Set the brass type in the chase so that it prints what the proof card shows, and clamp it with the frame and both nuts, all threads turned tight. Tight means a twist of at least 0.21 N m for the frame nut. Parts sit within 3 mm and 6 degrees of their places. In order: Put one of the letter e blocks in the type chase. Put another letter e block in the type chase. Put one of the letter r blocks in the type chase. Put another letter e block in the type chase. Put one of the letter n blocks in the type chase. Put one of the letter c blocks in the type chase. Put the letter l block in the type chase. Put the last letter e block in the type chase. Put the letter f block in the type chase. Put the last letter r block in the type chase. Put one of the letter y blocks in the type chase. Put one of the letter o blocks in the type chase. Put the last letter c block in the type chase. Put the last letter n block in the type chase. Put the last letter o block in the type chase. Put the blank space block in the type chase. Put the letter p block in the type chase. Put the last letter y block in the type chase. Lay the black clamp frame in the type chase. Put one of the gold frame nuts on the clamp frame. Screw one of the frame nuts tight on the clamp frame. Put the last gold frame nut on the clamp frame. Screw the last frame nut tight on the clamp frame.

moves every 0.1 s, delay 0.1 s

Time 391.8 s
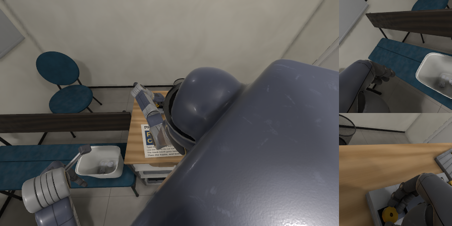C554 R480682399499600500585501552019t513529624i524564625m506562624r490542556l478542551e493624312 L411635277500600500588500453096t515512623i521394624m504394625r487393622l472396602e455630205 E438554

R500498501500530499500t502504499i500499500m500499500
R501498501500509500500t500499500i500501500m499500500r500499500
R501498501500485500500t501498500i500502500m499501500
R501499500500466500500t501497500i500504500m500503500
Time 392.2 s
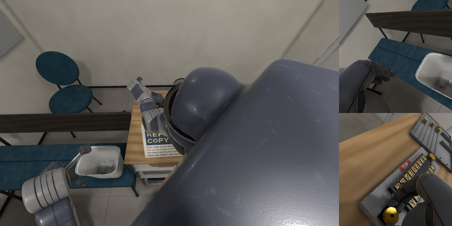C554 R480682399500600500596501529023t512526624i524565625m506563624r490542556l478542551e487617320 L411635276500600500588500453096t515512623i521394624m504394625r487393622l472396602e455630205 E438554

R501499499500456500500t501497500i500505500m500504500
R500499498500451500500t501496500i500505500m500506500r500500503l500498503
R500499498500450500500t502497500i500504500m500505501r500499504l500499503
R500499498500450500500m500504501r500497504l501498506
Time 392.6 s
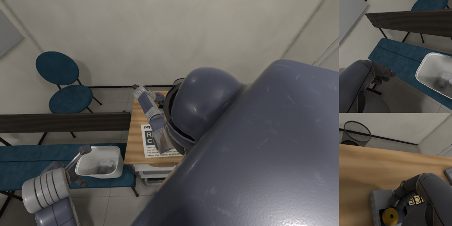C554 R479682399500600499553501585033t514522624i524571625m506569624r490541559l478541553e499628305 L411635277500600500588500453096t515512623i521394624m504394625r487393622l472396602e455630205 E438554

R500499499501451501500t501500500r500499506l500500504e527509481
R500499500501453501500e529505492
R500499499501455501500l500500502e528502501
R500499499500458501500m501501500r500500502e524499507
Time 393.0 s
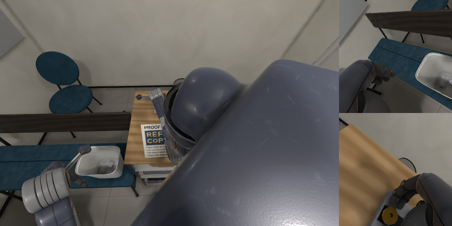C554 R479682399501600499484501599035t515521624i524572625m506571625r490540564l478540557e511630300 L411635277500600500588500453096t515512623i521394624m504394625r487393622l472396602e455630205 E438554

R501499499500459501500
R501500499500458501500l501500501
R501500499500457501500
R501499500500455500500l500499501
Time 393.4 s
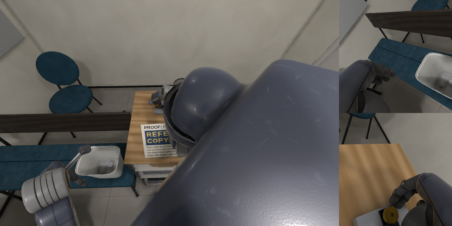C554 R479682399501600500434501575035t515522624i524572625m507572625r490540566l479540559e516629305 L411635277500600500588500453096t515512623i521394624m504394625r487393622l472396602e455630205 E438554

R501499500500452500500t500501500m500499500l500499501
R501499499499452501500t500509500i500491500m500491500
R501498499499453501500t500502500i500499500m500499500
R501497499499463501500t500501500i500499500m500498500
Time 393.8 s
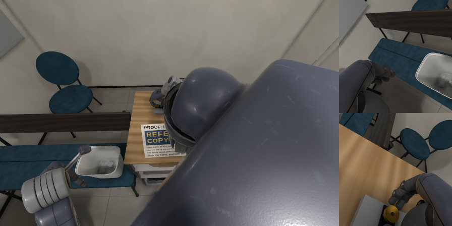C554 R479683399501600500401501513027t515526624i524568625m507567625r490540566l478539560e519621322 L411635277500600500588500453096t515512623i521394624m504394625r487393622l472396602e455630205 E438554

R500497499500482501500t500504500i500495500m500495500
R500498498500495500500t500504500i500495500m500495500
R501498498t500505500i500495500m500495500
Rt500502499i500498499m499499499
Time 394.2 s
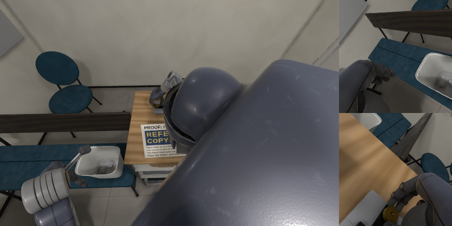C554 R479682399500600500401500488023t515527625i524565626m507565626r490540566l478539560e518613333 L411635276500600500588500453096t515512623i521394624m504394625r487393622l472396602e455630204 E438554

R501498499500502500500t501506499i499496499m499497499r500500499l501500499
R501499499500516500500t501510497i499494498m499495497r500500497l501500497
R501499499500534500500t501511497m500494498
R501499498500545500500t501511497i499493498r500500497l501500497e506530454
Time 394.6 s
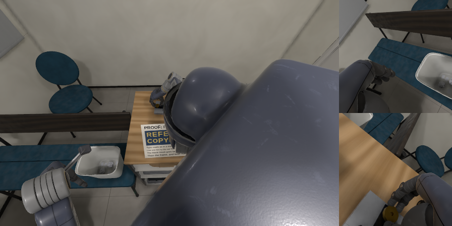C554 R479682399501600500400501505020t515529624i524565625m506564625r490540564l479539558e518615329 L411635276500600500588500453096t515512623i521394624m504394625r487393622l472396602e455630204 E438554

R500499498500549500500r500500497l501500498
R500499498500549500500l501500498
R500499499501548500500r500500497l500500498
R499498499501547500500e480511469
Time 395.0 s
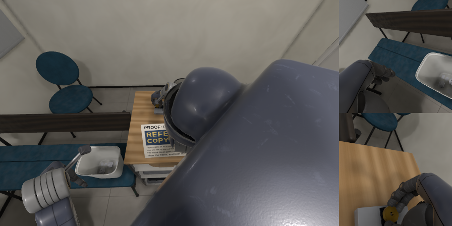C554 R479682399500600499429501571020t514529624i524565625m506564625r490540561l479539555e518627310 L411635276500600500588500453096t515512623i521394624m504394625r487393622l472396602e455630205 E438554

R500498499500546500500t502511497r500501497l500500498e473507477
R500499500500544499500e474503486
R500499500501542499500
R500499500501541499500r500501499l500501499
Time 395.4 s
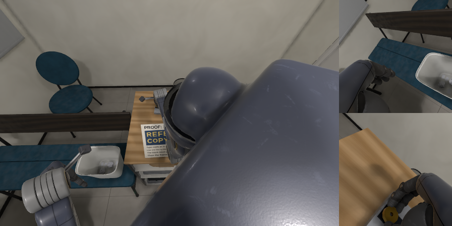C554 R480682399500600499490501600020t514529624i524564625m506563625r490540558l479539553e509630299 L411635277500600500588500453096t515512623i521394624m504394625r487393622l472396602e455630205 E438554

R500499500500543499500
R500499500500547500500
R500499500500550500500t502512497r499501499l500501499
R500498500499551499500
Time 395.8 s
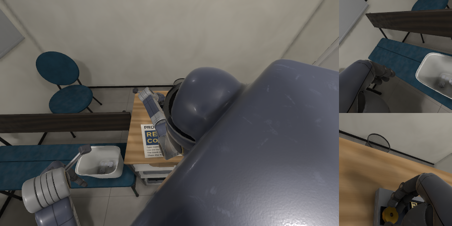C554 R480682399498600500563501578020t514528624i524563625m506562625r490541557l478541552e499627306 L411635277500600500588500453096t515512623i521394624m504394625r487393622l472396602e455630205 E438554

R500498501499550499500
R500498501499548499500t503513497i499496499m500498499r500502499l500501499
R500498500500535499500t502507499i500498500m500499500r500501500
R501498500500515499500t501500500i500501500m500499500r500499500l500499500
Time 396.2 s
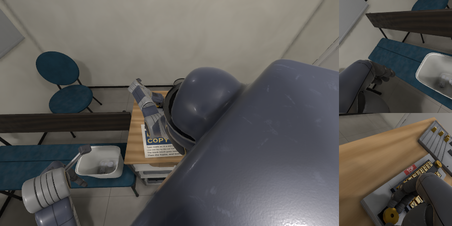C554 R480682399499600500597501526020t513527624i523563625m506562625r490543556l478542551e488618320 L411635277500600500588500453096t515512623i521394624m504394625r487393622l472396602e456630205 E438554

R501498500499492500500t501499500i500502500m500501500l500499501
R501499499499471500500t502498500i500504500m500503500r500499500
R500499498499457500500t502498500i500505500m500504500
R499499497500452500500t502496499i500506500m500508500r500499502l501500501
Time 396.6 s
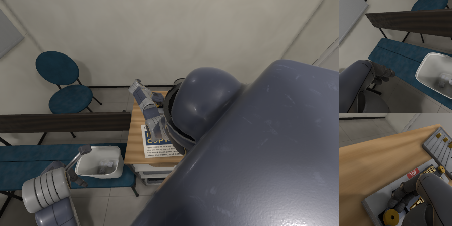C554 R480682399499600500588501547027t513523625i524565625m506564625r490541556l478541551e489619317 L411635276500600500588500453096t515512623i521394624m504394625r487393622l472396602e455630205 E438554

R499499498500450500500i500505500r500499504l501499504
R500499498500450500500t501499500i500504500l501499503
R500499499500451500500r500500506l501499505
R500499499501452500500e527506488
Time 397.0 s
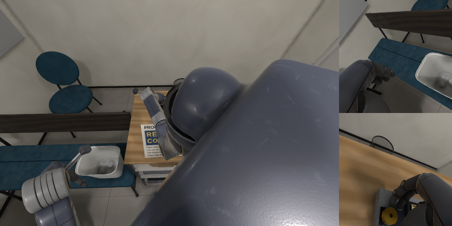C554 R480682399500600499533501595036t515520624i524571625m506571625r490540560l478540555e502629303 L411635277500600500588500453096t515512623i521394624m504394625r487393622l472396602e455630205 E438554

R499499499501454501500m500501500r500500504l500499504e529502498
R500500498500457501500r500500502l500500502
R501499499500459501500r500500502e514498511
R500499499500458500500
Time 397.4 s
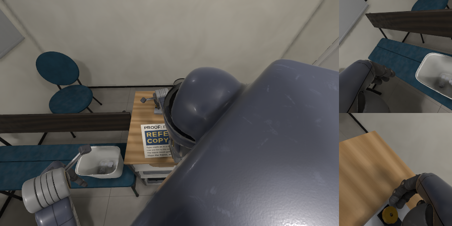C554 R479682399500600500466501594036t515521624i524572625m506572625r490540565l478539559e512630300 L411635277500600500588500453096t515512623i521394624m504394625r487393622l472396602e455630205 E438554

R500500499500457500500
R500499500499456501500
R501499500499453501500
R501499499499451501500t500507500i500495500m500494500
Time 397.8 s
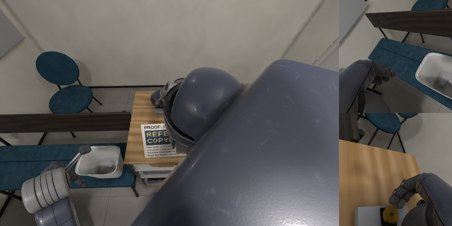C554 R479682399501600500411501545036t515521624i524572625m506572625r490540566l479539559e517625315 L411635277500600500588500453096t515512623i521394624m504394625r487393622l472396602e455630205 E438554

R501498499499452501500t500512500i500489500m500489500
R500497499500458501500t500508500i500492501m500492501
R500497498500476501500t501503499i500500499m500500499r500500499
R501497498499492500500t500506497i499499498m500501498r500500497l500500498
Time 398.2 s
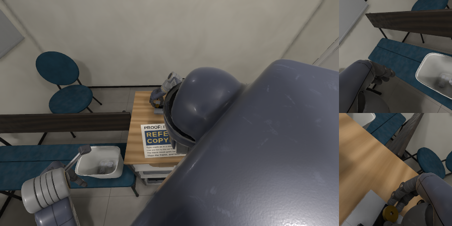C554 R479682399500600501401500489023t516528625i524566626m506565626r490540566l479539559e517613332 L411635276500600500588500453096t515512623i521394624m504394625r487393622l472396602e455630204 E438554

Rt500509497i499498498m500499498l501500497
Rr500500497
R500498498t500508498i500495499m500495499r500500497l501501498
Rr500500497l501500498
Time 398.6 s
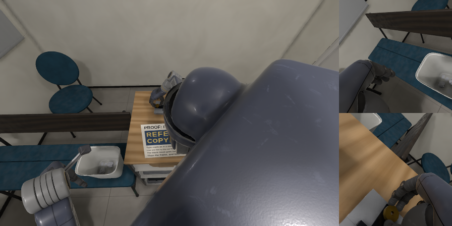C554 R479682399500600500401500488022t515530624i523567625m506566624r490540563l479539556e516613333 L411635276500600500588500453096t515512623i521394624m504394625r487393622l472396602e455630205 E438554

R500498498500505500500r500500497l500500498
R500499499500521500500r500500497l500500498
R500499499500538500500t500509498l500500498
R500498498501546500500
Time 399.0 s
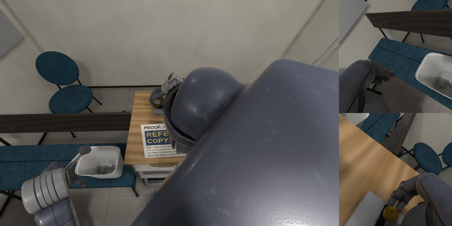C554 R479682399501600499401501510021t515530624i524566624m506565625r490540559l479540554e517616328 L411635276500600500588500453096t515512623i521394624m504394625r487393622l472396602e455630204 E438554

R500499499501549500500i499496500m500496499r500501498l500501498
R500499499500550500500
R499498500500548500500
R499499500501545500500t502509498r499501499l500501499e482508473
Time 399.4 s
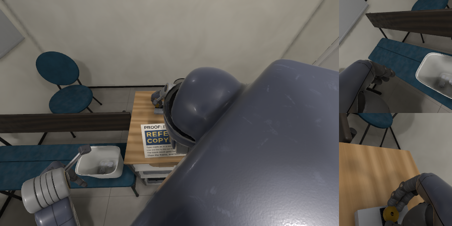C554 R479682399500600499440501580021t514530624i524565625m506565625r490541557l479541551e515629305 L411635277500600500588500453096t515512623i521394624m504394625r487393622l472396602e455630205 E438554

R500499500501541500500e477505480
R501499500500539499500
R500499500500540499500t503511497r500502499
R500499500500540499500
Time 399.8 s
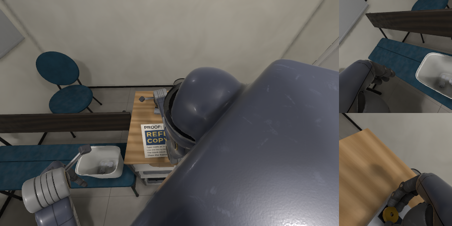C554 R479682399500600499490501600021t514529624i524565625m506565625r490542556l478542551e508630299 L411635277500600500588500453096t515512623i521394624m504394625r487393622l472396602e455630205 E438554

R501499500500543499500
R501499500500548499500
R500499501500550499500
R501499501500551499500
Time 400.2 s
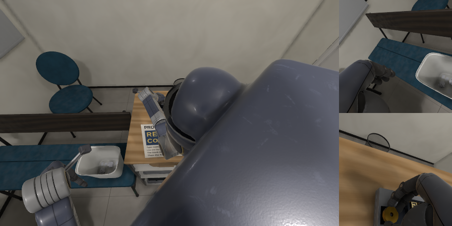C554 R479682399499600500555501583021t515529624i524565625m506564625r490543556l478542551e502629304 L411635277500600500588500453096t515512623i521394624m504394625r487393622l472396602e455630205 E438554

R501499501500550499500
R501499500499548499500
R501498500499535500500t502506499i499500500m500499500
R501498500499515500500t501500500i500501500m500499500
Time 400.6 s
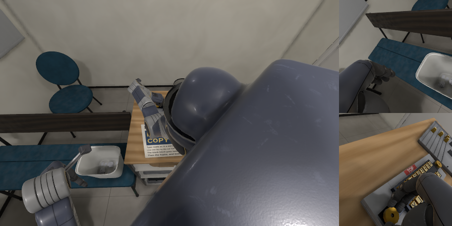C554 R479682399499600501597500526021t513528624i524564625m506564625r490543556l478542551e488618320 L411635277500600500588500453096t515512623i521394624m504394625r487393622l472396602e456630205 E438554

R502498499499492499500t501498500i500502500m500501500
R501499499499471500500t501498500i501503500m500503500
R500499498499458500500t501498500i500504500m500504500
R500499497500452500500t500497500i500506500m500506500r500499502l500499501
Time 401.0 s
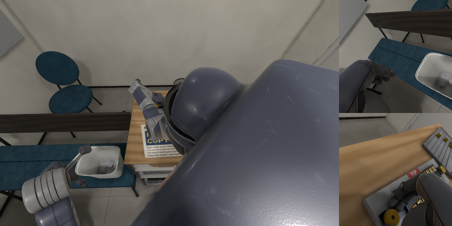C554 R480682399499600500589501546027t514524624i524566625m506566625r490543556l478542551e489619318 L411635276500600500588500453096t515512623i521394624m504394625r487393622l472396602e455630205 E438554

R501499497500450500500t500497499r500496503l501498505
R500500498500449500500m500503500r500499505l500499504
R500500499500450500500t501499500r500499503l500499503
R500499499500452500500r500501505l500499504e527506489
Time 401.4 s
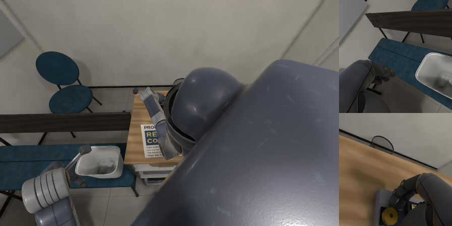C554 R479682399500600499533501595035t514521624i524571625m506571625r490541560l478540555e502629303 L411635277500600500588500453096t515512623i521394624m504394625r487393622l472396602e455630205 E438554

R499499499501454500500l501499504e529502499
R500500498500457501500t500501500
R501500498500459501500r500500502l501500502
R500499499500458501500e512496518
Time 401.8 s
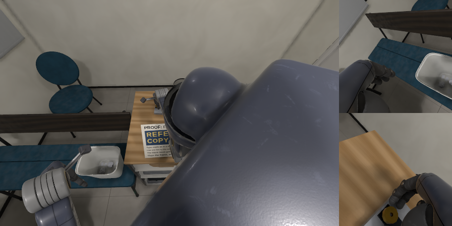C554 R479682399500600500459501591035t515521624i524571625m506571625r490541564l479539559e513630301 L411635277500600500588500453096t515512623i521394624m504394625r487393622l472396602e455630205 E438554

R500499499500457500500
R501499500500455500500r500499501
R501499499499452501500
R501499499499451501500t500506500i500495500m500494500
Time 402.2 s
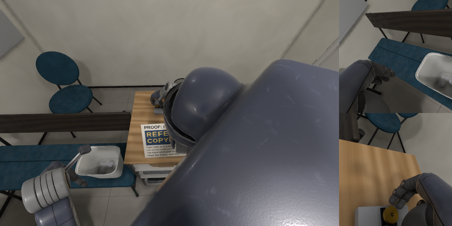C554 R479682399501600500415501553035t515522624i524571625m506571625r490540566l479539560e516627310 L411635277500600500588500453096t515512623i521394624m504394625r487393622l472396602e455630205 E438554

R501498499500452501500i500494500
R500497499500458501500t500505499i500499500m500499500r500500499l500500499
R500497499499476501500t500504500i500496500m500496500r500500501l500501500
Ri500501500r500500501
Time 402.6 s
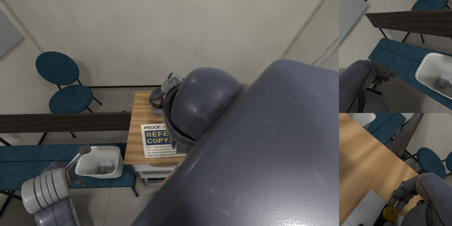C554 R479682399500600500400500491025t515527624i524568625m506567625r490540565l479539559e517615330 L411635276500600500588500453096t515512623i521394624m504394625r487393622l472396602e455630205 E438554

R501498498500499500500r500500501
Rt500499500i499500500m500501500
R501499498t500504499i499497500m500499499r500500499l500500499
R501500498500511500500m500498499r500500497l500500497
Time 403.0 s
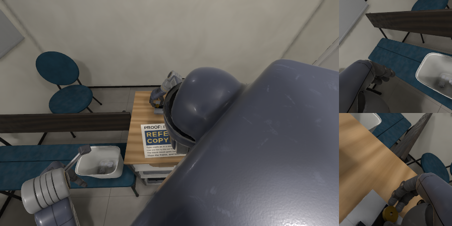C554 R479682399500600500401500488023t515528624i523568625m506565625r490540566l479540560e517613333 L411635276500600500588500453096t515512623i521394624m504394625r487393622l472396602e455630205 E438554

R501500499500529500500
R500499498500542500500t501505499i500497499m500497499r500500497
R500499498500548500500t502506499i500496499m500497499r500500497l501500498
R500499498500550500500t503507498i500496499m500496499r500500497l501501498
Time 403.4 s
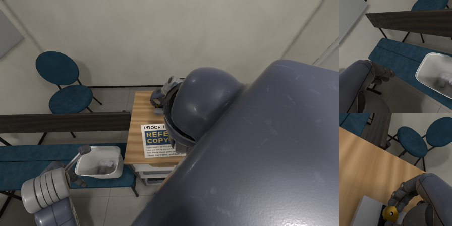C554 R479682399500600499406501535021t514530624i523566625m506564625r490540563l479540557e518622321 L411635276500600500588500453096t515512623i521394624m504394625r487393622l472396602e455630205 E438554

R499499498501549500500t503508498i499495499r500500497l501501498
R499499499501547500500t503509498m500495499r500500497l500500498e486511468
R499498499501543500500l500500498e480506476
R499499499501540500500t503510498i500494499r500501497l500500498e479503484
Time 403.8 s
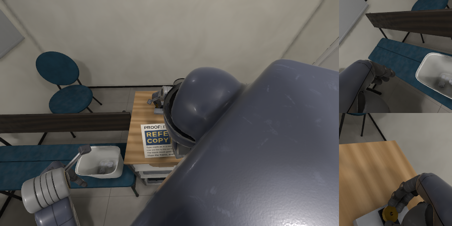C554 R479682399500600499460501592020t514530624i523565625m506563625r490540559l479540554e511630301 L411635277500600500588500453096t515512623i521394624m504394625r487393622l472396602e455630205 E438554

R499499499500539499500l500501498
R499499500500540499500
R499499500500542500500
R499499500500545500500i499496498r499501499l500501499
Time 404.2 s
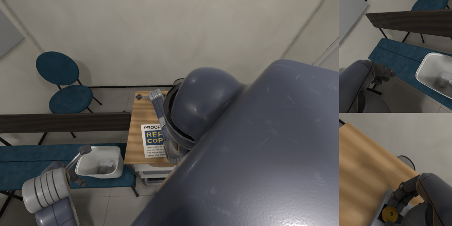C554 R480683399500600499512501599019t514529624i524564625m506563625r490541557l479541552e507630299 L411635277500600500588500453096t515512623i521394624m504394625r487393622l472396602e455630205 E438554

R499499500500549499500t504511497
R499499501500550499500
R500499501500550499500i499496499r500502499
R500499501500549499500
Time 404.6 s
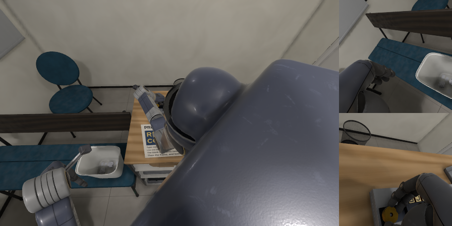C554 R480683399499600499576501566020t514528624i524564624m506562625r490542556l478542551e497626309 L411635277500600500588500453096t515512623i521394624m504394625r487393622l472396602e455630205 E438554

R500498501500545499500t504510498i499498500m500498499r500501500
R500498501500527499500t502504499i500499500m500499500r500499500
R501498501500506499500t500499500i500501500m500501500
R501498501500483500500t501498500i501502500m500502500r500499500
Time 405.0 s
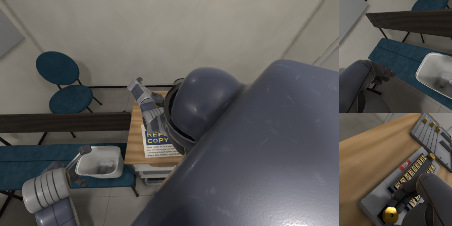C554 R480683399500600500598500521022t512527624i523564625m506562625r490542556l478542551e486615323 L411635277500600500588500453096t515512623i521394624m504394625r487393622l472396602e456630205 E438554

R500499500500464500500t501498500i500504500m500503500
R500499499500455500500t501498500i500505500m500504500
R500499498500452500500t501496500i500505500m500507500r500499504l500499501
R500499498500450500500m500506500l501498505
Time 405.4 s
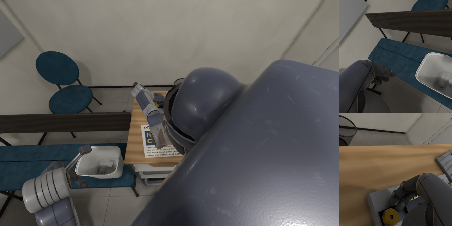C554 R480683399500600499567501574031t514523625i524569625m506567625r490541557l478542551e497626308 L411635277500600500588500453096t515512623i521394624m504394625r487393622l472396602e455630205 E438554

R500499498500449500500t501498500r500499507l500499503
R500499499501451500500t501500500i500501501l501498505e527509482
R500499500501453501500r500500504l500499504e529505493
R500500499500455501500i500501500m500501500r500500502e526502501
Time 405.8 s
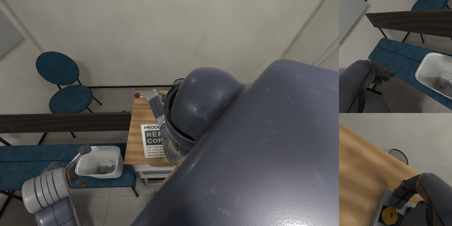C554 R479682399501600499508501600035t515521624i524571625m506571625r490540563l479540556e506630300 L411635277500600500588500453096t515512623i521394624m504394625r487393622l472396602e455630205 E438554

R500500499500458501500r500500502l500500502
R500499499500459501500
R500499499500458500500
R501499499500457500500
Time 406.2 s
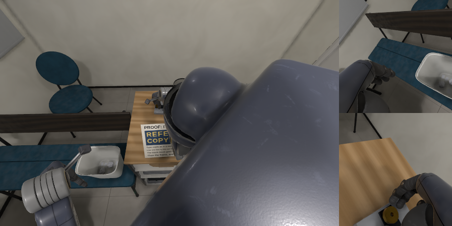C554 R479682399501600500439501580036t515521624i524572625m506572625r490540566l478539559e515629305 L411635277500600500588500453096t515512623i521394624m504394625r487393622l472396602e455630205 E438554

R501499500500455501500
R501499500499452501500t500502500i500499500m500499500
R501498500499451501500t500506500i500496500m500496500
R501498499499453501500
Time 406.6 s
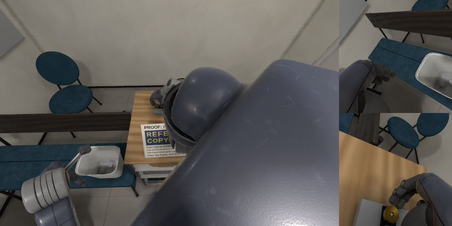C554 R479683399501600500404501529034t515522624i524572625m506572625r490540566l478539559e517624317 L411635277500600500588500453096t515512623i521394624m504394625r487393622l472396602e455630205 E438554

R500498499500465501500t500505500i500496500m500496500
R501497499500483501500t500504500i500496500m500496500
Rt500503500i500496500m500496500
R501498498t500501499i500501500m500501500
